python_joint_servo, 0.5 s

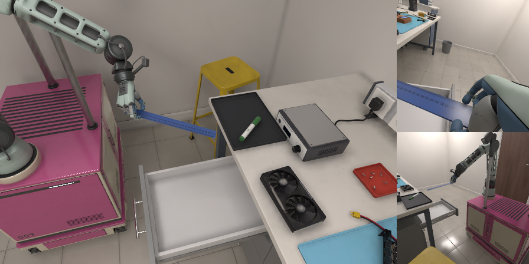R joints -120 15 -36 113 -42 56 141, 399 471 404, 15 35 -92, 92 -39 0, 18, tips 14 18 91, 14 59 92, 5 38 53, -9 36 47, -19 35 43. Camera 1069 494 972, -68 18 -71, 25 97 0
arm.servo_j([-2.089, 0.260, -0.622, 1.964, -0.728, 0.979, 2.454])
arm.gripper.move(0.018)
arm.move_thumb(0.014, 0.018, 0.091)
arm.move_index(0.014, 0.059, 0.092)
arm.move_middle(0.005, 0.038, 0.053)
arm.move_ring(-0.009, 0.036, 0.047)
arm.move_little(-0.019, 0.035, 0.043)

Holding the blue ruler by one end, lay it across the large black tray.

arm.servo_j([-2.019, 0.350, -0.567, 1.762, -0.720, 0.881, 2.332])
arm.gripper.move(0.003)
arm.move_thumb(0.014, 0.025, 0.088)
arm.move_index(0.016, 0.048, 0.087)
arm.move_ring(-0.009, 0.036, 0.048)
arm.move_little(-0.018, 0.035, 0.043)
